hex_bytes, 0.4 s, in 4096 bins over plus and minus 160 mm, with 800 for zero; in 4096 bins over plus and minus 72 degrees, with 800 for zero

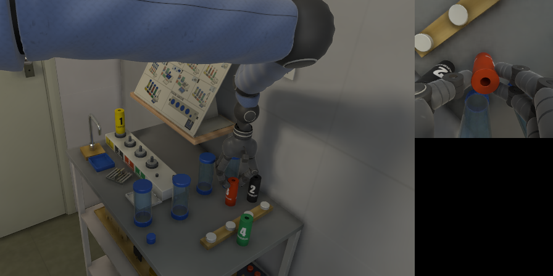R 151 716 945, -2 100 0, -100 -2 -6, 26, tips 0 -25 176, 15 23 178, -15 23 178. Base. Camera 814, 4 51 86, 100 -8 0

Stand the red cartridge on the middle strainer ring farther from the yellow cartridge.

86489566D7FD8017F1ED98008008008007EF8068007F27FC800800800
